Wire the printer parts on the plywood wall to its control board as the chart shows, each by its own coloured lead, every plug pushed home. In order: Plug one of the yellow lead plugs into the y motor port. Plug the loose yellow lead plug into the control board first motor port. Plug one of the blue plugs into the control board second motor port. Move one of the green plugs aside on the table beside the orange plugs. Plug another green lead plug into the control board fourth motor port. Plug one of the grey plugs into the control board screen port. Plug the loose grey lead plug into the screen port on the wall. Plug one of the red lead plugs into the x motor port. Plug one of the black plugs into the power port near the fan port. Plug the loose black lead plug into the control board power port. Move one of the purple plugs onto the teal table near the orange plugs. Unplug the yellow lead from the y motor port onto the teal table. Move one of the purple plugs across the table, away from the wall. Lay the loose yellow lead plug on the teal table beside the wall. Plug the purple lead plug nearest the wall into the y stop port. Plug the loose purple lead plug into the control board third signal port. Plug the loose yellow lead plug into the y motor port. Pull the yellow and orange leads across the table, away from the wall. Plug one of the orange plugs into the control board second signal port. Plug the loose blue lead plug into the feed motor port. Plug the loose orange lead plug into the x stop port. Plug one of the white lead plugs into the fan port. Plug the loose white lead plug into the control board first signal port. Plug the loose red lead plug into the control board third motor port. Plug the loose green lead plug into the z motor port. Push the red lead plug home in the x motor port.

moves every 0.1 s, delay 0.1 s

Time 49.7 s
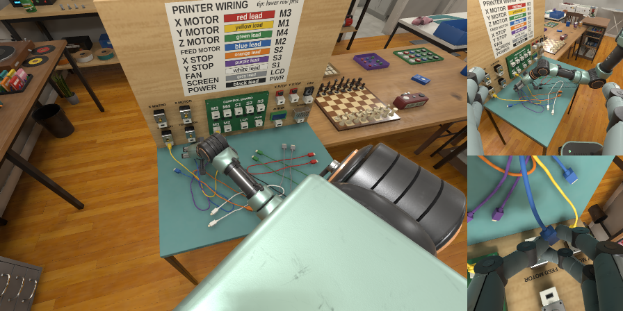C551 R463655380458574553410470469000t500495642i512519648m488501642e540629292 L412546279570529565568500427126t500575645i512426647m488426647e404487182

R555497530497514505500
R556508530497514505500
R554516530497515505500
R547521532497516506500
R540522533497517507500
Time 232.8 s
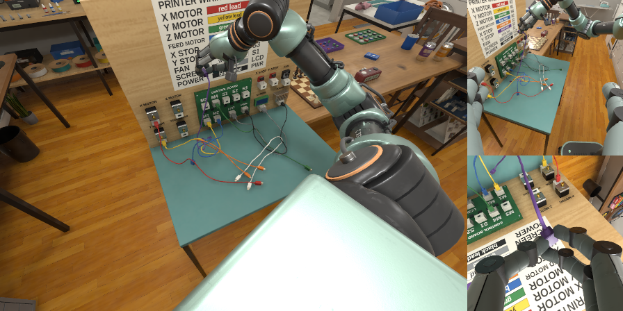C551 R482571384444570545417457464000t500495643i512516648m488502641e575579341 L412547279570529565568500427126t500575645i512426647m488426647e404487181

R496476498507499504500
R497477499507499504500
R498479499506499504500
R499486498
hold
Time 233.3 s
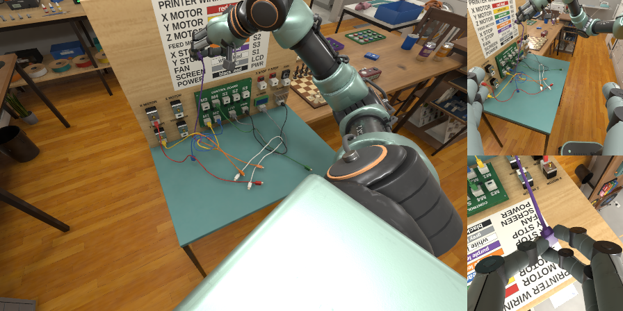C551 R480561384440561551420456458000t500496643i512516648m488502641e574577342 L412547279570529565568500427126t500575645i512426647m488426647e404487181

hold
hold
hold
hold
hold
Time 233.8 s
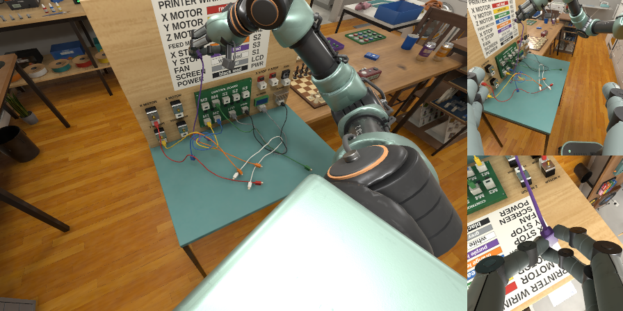C551 R480560384439561551421456458000t500496643i512516648m488502641e574578343 L412547279570529565568500427126t500575645i512426647m488426647e404487181

hold
hold
hold
hold
hold
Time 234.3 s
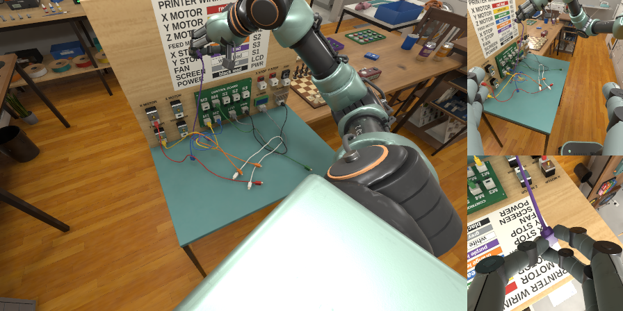C551 R480560384439561551421456458000t500496643i512516648m488502641e574577343 L412547279570529565568500427126t500575645i512426647m488426647e404487181

hold
hold
hold
hold
hold
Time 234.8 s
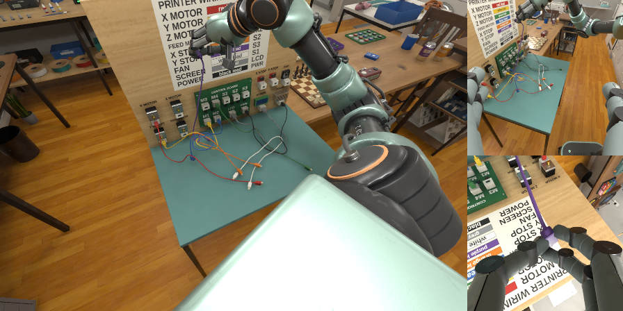C551 R480560384439561551421456458000t500496643i512516648m488502641e574577343 L412547279570529565568500427126t500575645i512426647m488426647e404487181

hold
hold
hold
hold
hold
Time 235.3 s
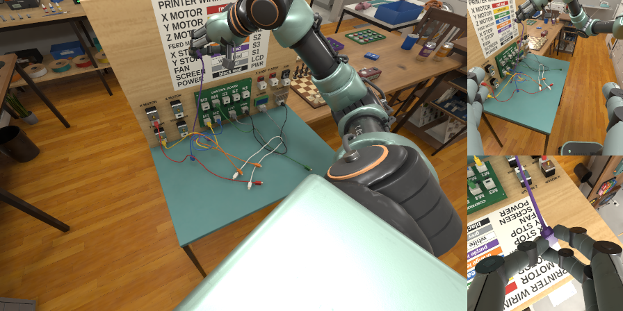C551 R480560384439561551421456458000t500496643i512516648m488502641e574578343 L412547279570529565568500427126t500575645i512426647m488426647e404487181

hold
hold
hold
hold
hold
hold
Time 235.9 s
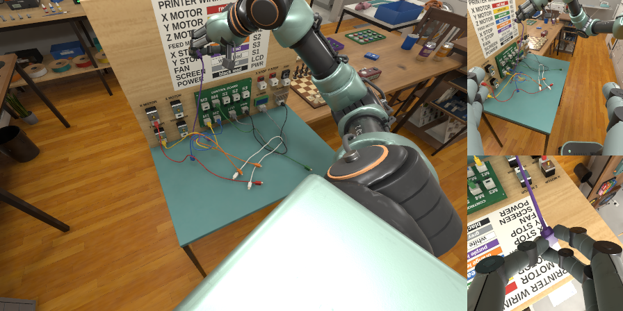C551 R480560384439561551421456458000t500496643i512516648m488502641e574578343 L412547279570529565568500427126t500575645i512426647m488426647e404487181

hold
hold
hold
hold
hold
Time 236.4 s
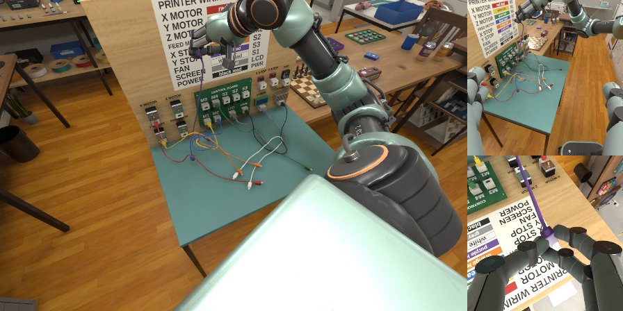C551 R480560384439561551421456458000t500496643i512516648m488502641e574578343 L412547279570529565568500427126t500575645i512426647m488426647e404487181

hold
hold
hold
hold
hold
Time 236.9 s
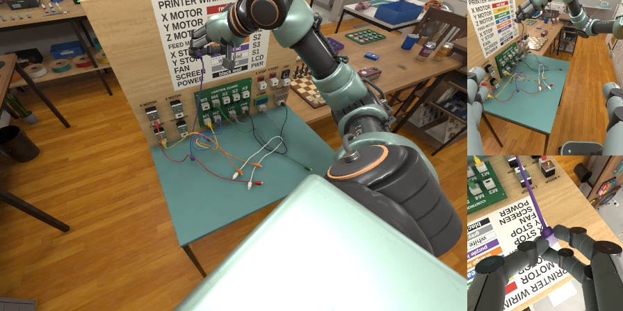C551 R480560384439561551421456458000t500496643i512516648m488502641e574578343 L412547279570529565568500427126t500575645i512426647m488426647e404487181

hold
hold
hold
hold
R502498499
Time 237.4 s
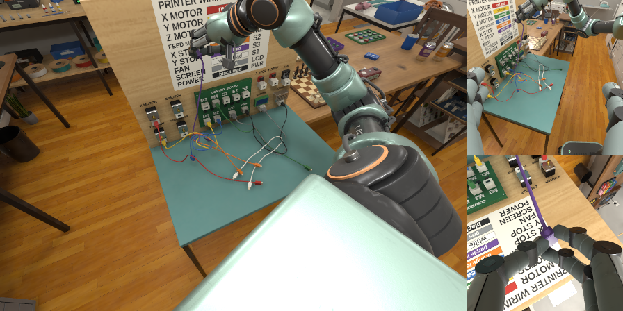C551 R480560384439561551421456458000t500496643i512516648m488502641e574578343 L412547279570529565568500427126t500575645i512426647m488426647e404487181

hold
R501498499
R500498498
R500497498
hold
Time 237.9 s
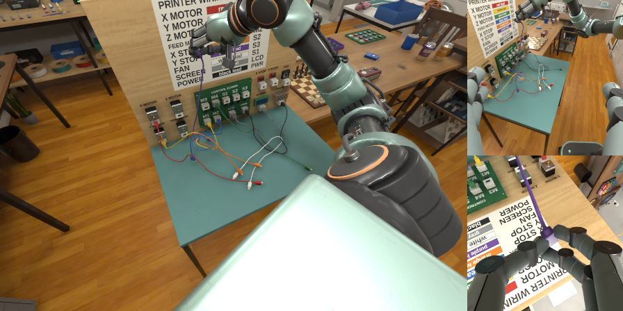C551 R480560384439561551421456458000t500496643i512516648m488502641e573578343 L412547279570529565568500427126t500575645i512426647m488426647e404487181

hold
R502498499
hold
R501497498
hold
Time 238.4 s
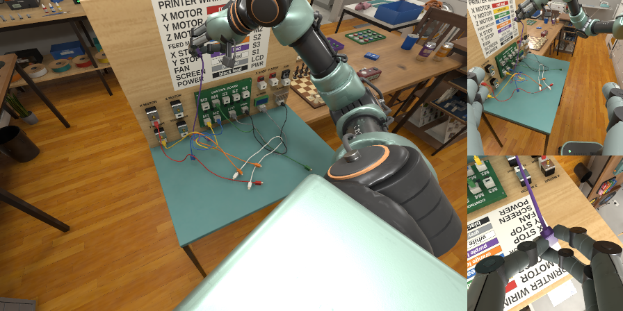C551 R480559384439561551421456458000t500496643i512516648m488502641e573578343 L412547279570529565568500427126t500575645i512426647m488426647e404487181

hold
R501498499
hold
R501497499
hold
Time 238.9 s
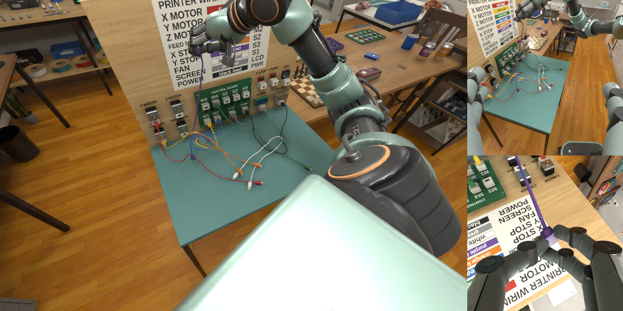C551 R480559384439561551421456458000t500496643i512516648m488502641e572578343 L412547279570529565568500427126t500575645i512426647m488426647e404487181

hold
R501498498
hold
R501498498
R501498498
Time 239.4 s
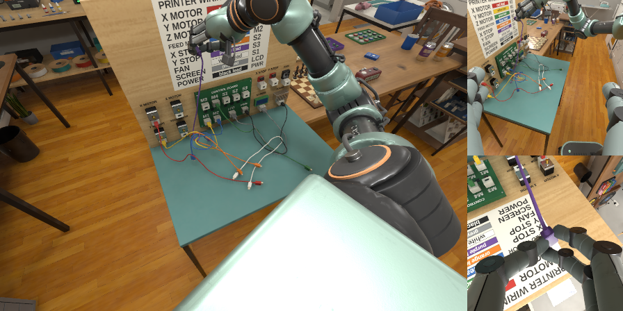C551 R480558384439561551421456458000t500496643i512516648m488502641e571578343 L412547279570529565568500427126t500575645i512426647m488426647e404487181

hold
R501498499
R501497499
hold
hold
